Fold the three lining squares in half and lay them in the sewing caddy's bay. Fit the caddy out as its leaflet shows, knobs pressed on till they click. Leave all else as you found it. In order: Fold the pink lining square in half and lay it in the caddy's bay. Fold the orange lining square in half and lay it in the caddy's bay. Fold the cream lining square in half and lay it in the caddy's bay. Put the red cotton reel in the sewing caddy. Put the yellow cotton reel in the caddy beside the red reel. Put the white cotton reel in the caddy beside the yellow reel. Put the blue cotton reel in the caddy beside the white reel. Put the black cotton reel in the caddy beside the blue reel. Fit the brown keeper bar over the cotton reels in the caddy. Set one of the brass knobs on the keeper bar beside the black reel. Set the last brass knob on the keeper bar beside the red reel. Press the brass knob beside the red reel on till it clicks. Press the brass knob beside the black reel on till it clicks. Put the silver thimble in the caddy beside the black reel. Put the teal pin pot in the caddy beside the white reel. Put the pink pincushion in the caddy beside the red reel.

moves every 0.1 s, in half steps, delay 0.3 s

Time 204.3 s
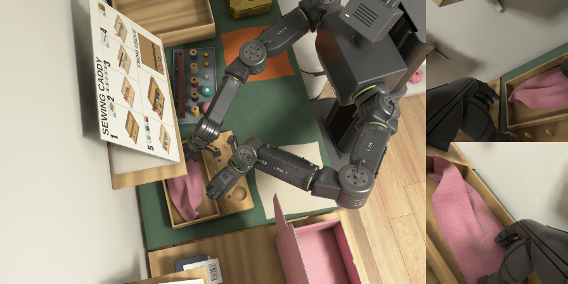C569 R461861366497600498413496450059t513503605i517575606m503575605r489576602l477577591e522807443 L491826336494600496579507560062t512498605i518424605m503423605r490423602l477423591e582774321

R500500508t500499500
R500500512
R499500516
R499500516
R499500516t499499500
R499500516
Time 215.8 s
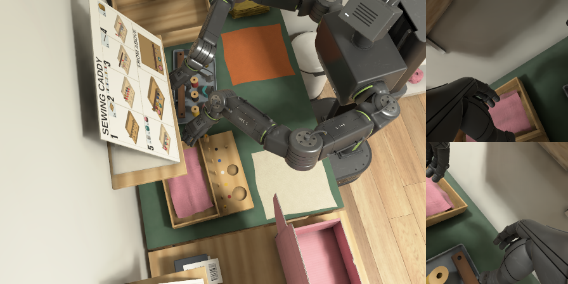C569 R455832427495600498409495459044t513512605i518568606m504569605r490569602l477571592e511789507 L470832387496600498589505546049t513491605i517428606m504430605r490430602l477429592e551776350

R486500579 L489502585500508498500t500501500
R485502576 L488502581502508498500t500500499i500501500e474508566
R486504571 L489504575t500500499
R488504561502502500500 L489502563502506500500t500499500
R493502545 L492502549
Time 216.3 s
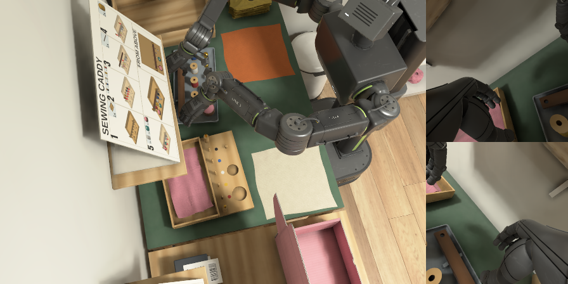C569 R452832444496600498408496461044t513512605i518568606m504568605r490568602l477570592e515791519 L467833405497600498591504541045t513490605i517431606m504432605r490432602l477430592e545778363

R496500532 L493502533500504500500
hold
R501500506
hold
hold
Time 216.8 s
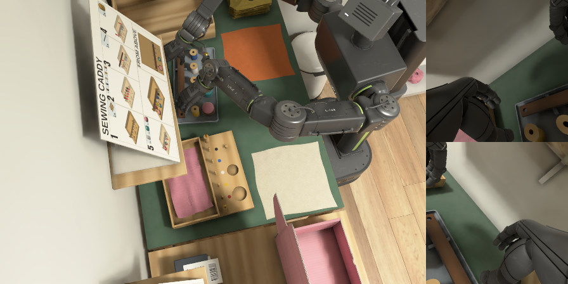C569 R450833454496600499408496462044t513512605i518568606m504568605r490568602l477570592e518792525 L465833415497600499592503538044t513489604i517432606m504432605r490432602l477430592e542779371

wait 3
R503496496 L505498497
hold
hold
L503498496
hold
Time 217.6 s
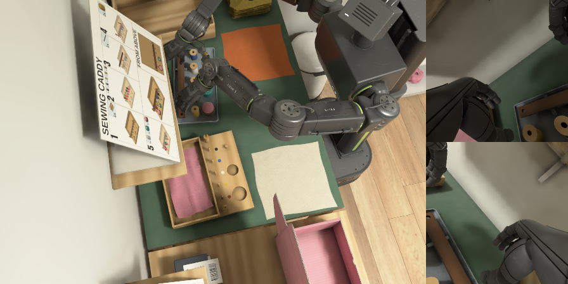C569 R450833454496600499408496462044t513512605i518568606m504568605r490568602l477570592e518792524 L465833416497600499592503538044t513489604i517432606m504432605r490432602l477430592e542779371

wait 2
B496500498
B487501495
R506496499 B475503490
B463504485
B453505481
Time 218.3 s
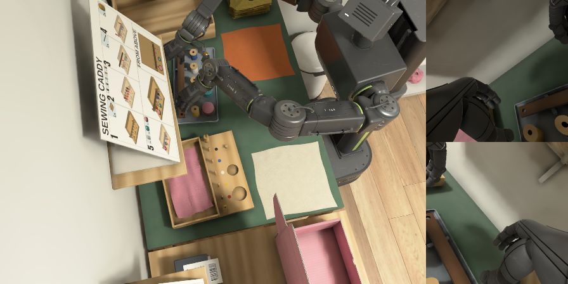C569 R451834454496600499408496462044t513512605i518568606m504568605r490568602l477570592e521792526 L466834416497600499593503538044t513489604i517432606m504432605r490432602l477430592e544779372

B446506478
B440507476
B437507474
B437507474
B439507475
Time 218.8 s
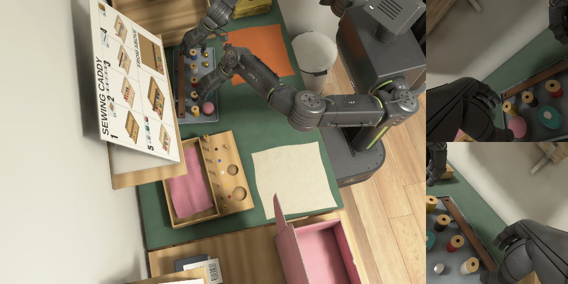C569 R476833470496600499405496468044t513512605i518568606m504568605r490568602l477570592e554792537 L489833431497600499595503531044t513489604i517432606m504432605r490432602l477430592e565779382

B442507477
B448506479
B457505482
B467503486
B478502491
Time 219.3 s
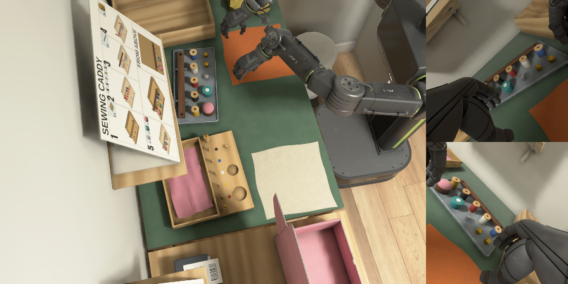C569 R513833488496600500403496477044t513512605i518568606m504568605r490568602l477570592e595792547 L522833448497600499597503522044t513489604i517432606m504432605r490432602l477430592e592779392

B490501496
hold
hold
R502504502 L502504502 B500500500
R505506507 L505506507
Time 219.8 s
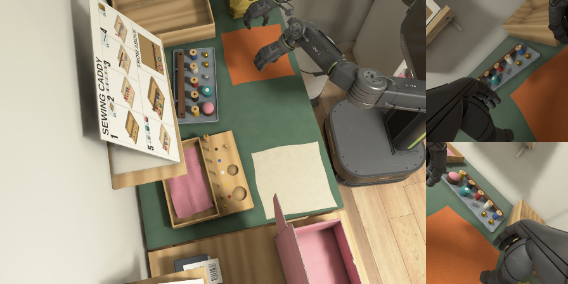C569 R528833495496600500402496481044t513512605i518568606m504568605r490568602l477570592e608792550 L535833454497600499598504519044t513489604i517432606m504432605r490432602l477430592e601780396

R504516513 L505516515e495526515
R498528518 L498528518e492542519
R495540524 L495540524e491556523
R495546525500502500500 L493546525e493562525
R497548526 L495550524e495562525
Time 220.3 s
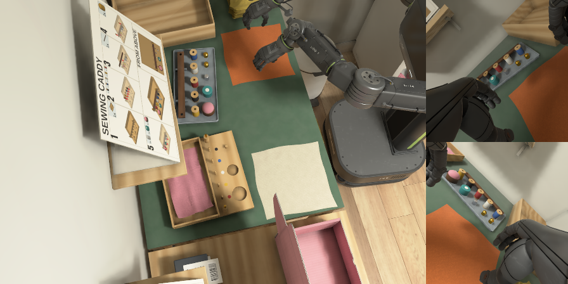C569 R527835496496600500402496481044t513512605i518568606m504568605r490568602l477570592e609793551 L534835456497600499598503519044t513489604i517432606m504432605r490432602l477430592e601783397

R498550522500502500500 L498552522502502500500e495560525
R498552520 L498552518e498556522
R497554516e500512500 L499554516e500554522
R497556514e498524500 L499556514e504554521
R500554512500500500500 L500556510500500502500e504548519
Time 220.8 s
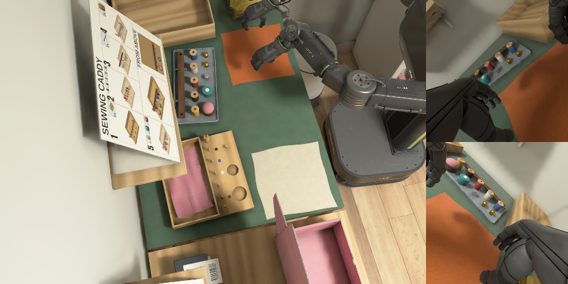C569 R526845501496600500402496482044t513512605i518568606m504568605r490568602l477570592e610797552 L533845461497600499598503518044t513489604i517432606m504432605r490432602l477430592e599794402

R500550508 L500552508e504542521
R501544506 L501544506
R502536502 L502534502
R502526500 L502526500
hold
